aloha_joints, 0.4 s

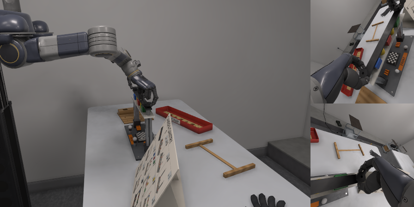R joints 15 94 -106 84 60 -86 110, 560 -85 1019, 0 0 -100, 80 -59 0, 27, tips 10 25 124, 25 66 126, 6 68 125, -10 42 57, -22 42 51. L joints 61 83 -93 86 90 -49 -12, 559 264 1020, 0 0 -100, -83 56 0, 26, tips 20 -26 124, 24 -67 125, 6 -67 125, -10 -42 57, -21 -41 52. Torso joints 661. Base. Camera 338 -1142 1340, 23 93 -29, 97 -24 -2
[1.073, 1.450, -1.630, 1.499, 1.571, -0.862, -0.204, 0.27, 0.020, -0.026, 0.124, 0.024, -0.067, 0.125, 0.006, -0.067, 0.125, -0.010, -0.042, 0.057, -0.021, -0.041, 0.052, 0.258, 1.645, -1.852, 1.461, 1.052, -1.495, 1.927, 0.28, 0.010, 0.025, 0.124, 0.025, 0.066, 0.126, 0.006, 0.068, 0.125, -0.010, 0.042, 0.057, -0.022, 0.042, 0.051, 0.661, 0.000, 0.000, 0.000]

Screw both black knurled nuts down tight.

[1.023, 1.396, -1.538, 1.346, 1.784, -1.029, -0.689, 0.12, 0.010, -0.043, 0.119, 0.022, -0.060, 0.123, 0.006, -0.062, 0.123, -0.010, -0.043, 0.056, -0.021, -0.041, 0.051, 0.156, 1.627, -1.836, 1.312, 1.141, -1.667, 2.125, 0.12, 0.020, 0.042, 0.120, 0.022, 0.058, 0.123, 0.006, 0.059, 0.122, -0.010, 0.043, 0.056, -0.021, 0.042, 0.051, 0.660, 0.000, 0.000, 0.000]
